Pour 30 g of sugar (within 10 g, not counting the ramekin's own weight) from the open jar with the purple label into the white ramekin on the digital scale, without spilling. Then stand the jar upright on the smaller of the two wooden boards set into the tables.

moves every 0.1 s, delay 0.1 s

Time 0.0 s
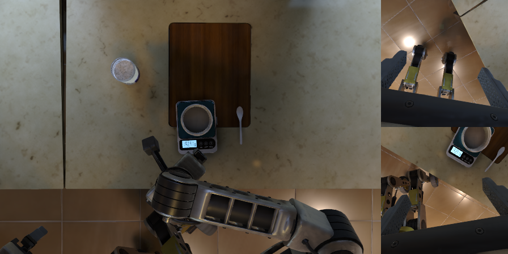C592 R496696218500600500571500570110e563655195 L411699176500600500571500570110e376649113

hold
R499501501
R497504506501500502500
R492508513504500504500e498511507
R487514521506500506500e497518511
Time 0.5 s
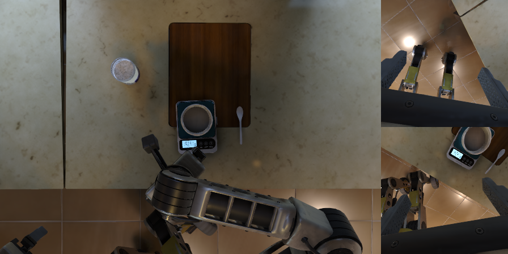C592 R495697221497600503571500570110e563657196 L411699176500600500571500570110e376649113

R481519529507501508500e496524514
R477524536509501510500e495532516
R474527541511502512500e495537515
R473530543513503513500e494544513
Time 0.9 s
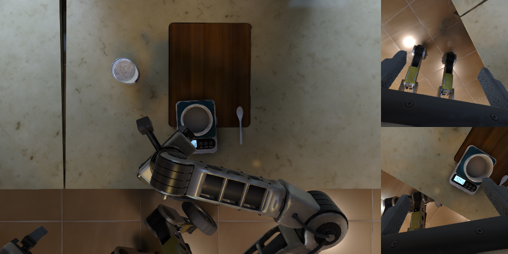C592 R486707236484597515573502569110e561669202 L411699176500600500571500570110e376649113

R473532544514503514500e493548511
R474534542514504514500e492553506
R476534539514504513500e491552502
R480534535513505511500e491549498
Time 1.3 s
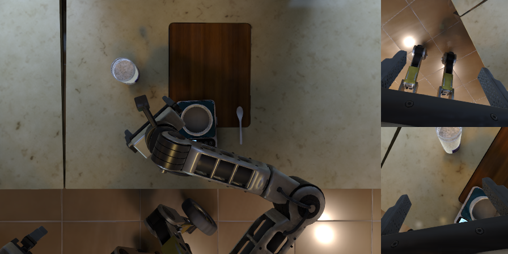C592 R475722253467588535576503565110e557690205 L411699176500600500571500570110e376649113

R485533530513505510500e492547493
R489530524512504508500e493543490
R493527519510504506500e493536489
R496522514508503505500e495528489
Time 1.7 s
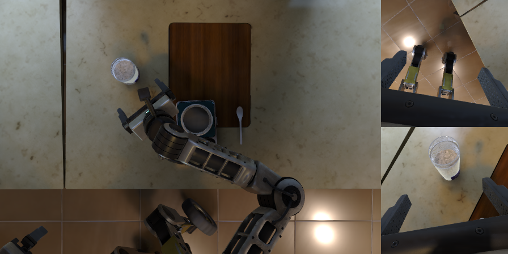C592 R470735264460577550580501561110e554708202 L411699176500600500571500570110e376650113

R498517509506503503500e496521490
R499510505504502502500e497514493
R499505502
R500501500501500500500
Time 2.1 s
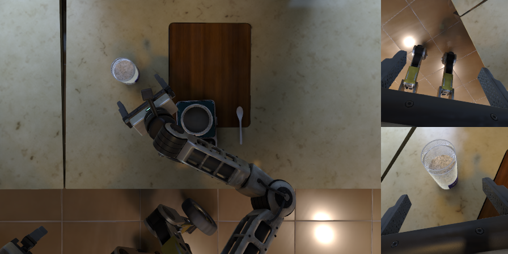C592 R470740267459572556581500559110e553714199 L411699176500600500571500570110e376649113

hold
hold
R500501501
R498503503501500501500
R496507505504500503500
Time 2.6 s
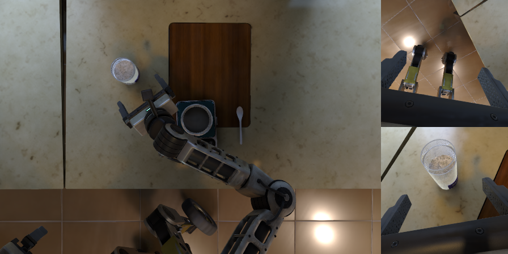C592 R470740267459572556581500559110e553714199 L411699176500600500571500570110e376649113

R493514510507500505500
R490520514509500507500
R486523518511500509500
R485525521512500509500
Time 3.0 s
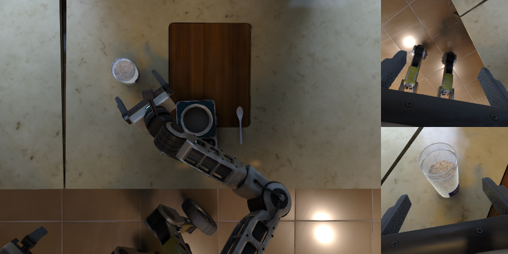C592 R466746272454562564581500559110e549723195 L411699176500600500571500570110e376649113

R484522521510500507500
R484518521508500505500
R485512519505500503500
R487508516502500502490e480508505
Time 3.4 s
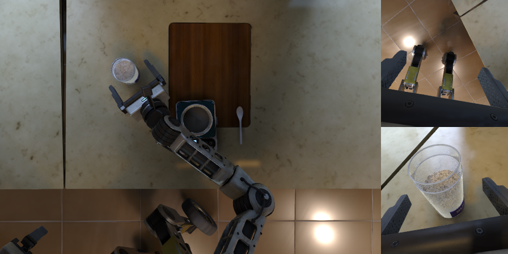C592 R460754280449549571581500559110e543729193 L411699176500600500571500570110e376649113

R491504512
R495503508
hold
hold
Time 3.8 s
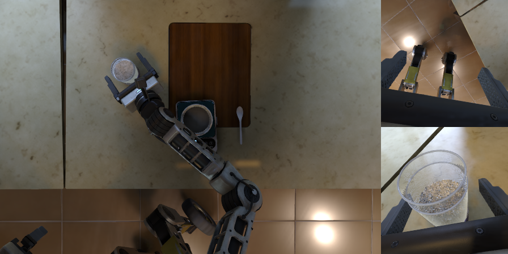C592 R456757285448547572581500559100e536731195 L411699176500600500571500570110e376649113

R500500500
R500500500500500500460
R500500500500500500460
R500500500500500500460
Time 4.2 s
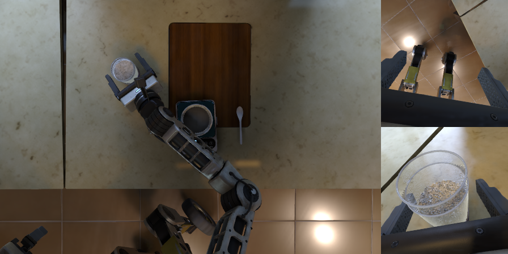C592 R456757285448547571581500559062e536731195 L411699176500600500571500570110e376649113

R500500500500500500460
R500500500500500500490
R500500500500500500490
R500500500500500500490
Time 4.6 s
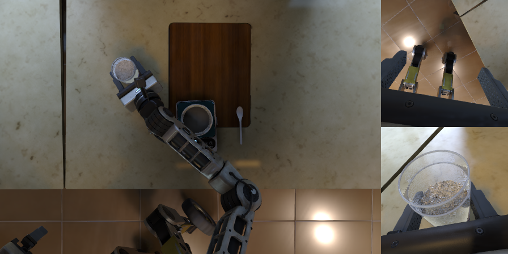C592 R456757285448547572581500559061e536731195 L411699176500600500571500570110e376649113

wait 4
R500495500 L505500501500501498500
R500489500 L511500502501502497500
R502481498499500501500 L521500504502503494500
R504476494498501502500 L530500506503504491500
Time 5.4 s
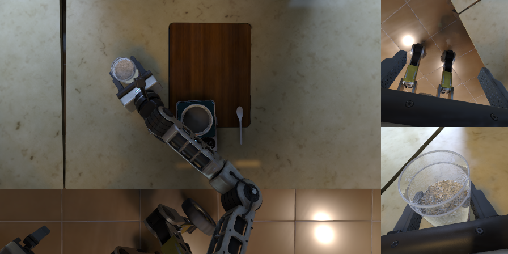C592 R456755285448547571581500559061e537730196 L414699177503600501573497569110e377650114

R510477488495502504500 L537500508504505488500
R514480481492502506500 L542499508504505487500
R519487474490502508500e527494487 L545499508504506486500
R523492469488503510500e529496480 L545499508505506486500
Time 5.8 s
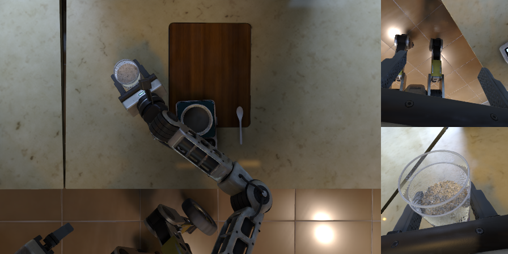C592 R461745279447550568582511556061e546726194 L431699180521598505575481563110e378655119

R525496467487504511500 L540499508504506488500
R525496467487504511500 L534499507503505490500
R525497466486503511500 L524499505503503492500
R525496466486503511500e524498468 L515499503502502495500
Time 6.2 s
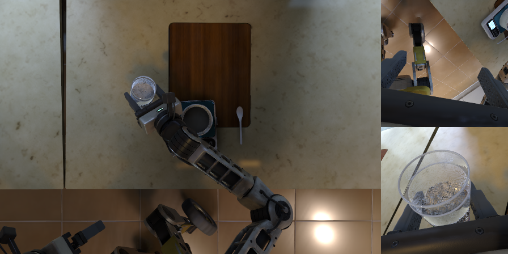C592 R470744267442553563582531549061e556725186 L445699183536593507576466556110e381658123

R525495467487504511500e520500465 L506499501501501498500
R525496467487504511500e518500462 L502500500
R525496467486504511500
R524496467486504511500
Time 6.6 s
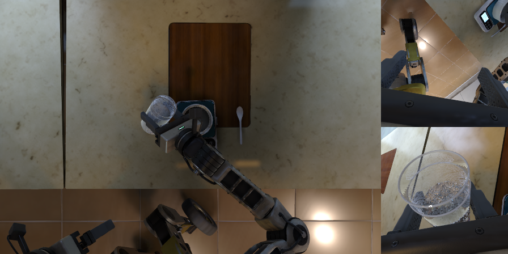C592 R482742250436554554576555535061e567724167 L449699183540591508575462554110e381660124

R522496470488503510500
R519497474490503509500
R514498482493502506500
R509498489495501504500
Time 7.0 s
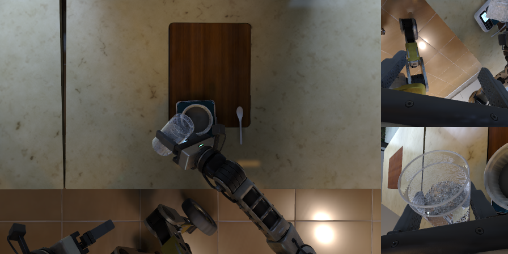C592 R490740238431554548569570521061e570723153 L449699183540591508575462554110e381660124

R504499495
hold
L500500500
hold
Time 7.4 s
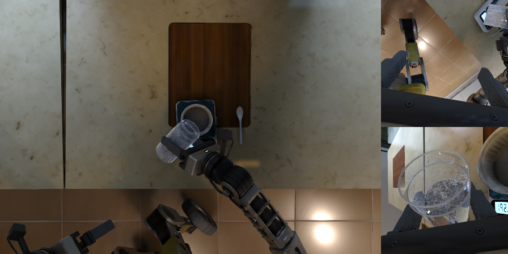C592 R492740236430553547567572519061e570722152 L449699183540591508575462554110e381660124

hold
hold
hold
hold
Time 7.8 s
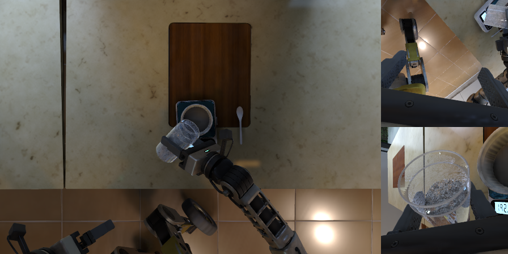C592 R492740236430553547567572519061e570722152 L449699183540591508575462554110e381660124

hold
hold
hold
hold
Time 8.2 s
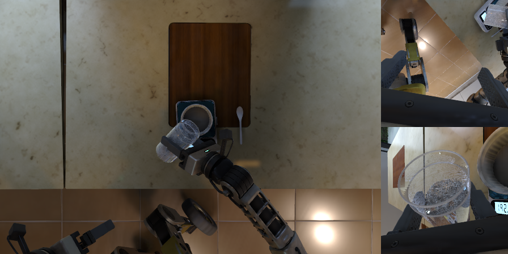C592 R492740236430553547567572519061e570722152 L449699183540591508575462554110e381660124

R500501500498502501500
R499502501495503503500
R498503501492506505500
R498504502489508505500
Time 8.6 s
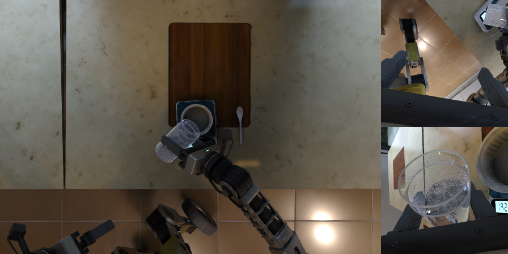C592 R491741236430554547566574513061e570723152 L449699183540591508575462554110e381660124

R497505503487509506500
R497505504487510507500
R497504504487510508500
R498503504487510508500
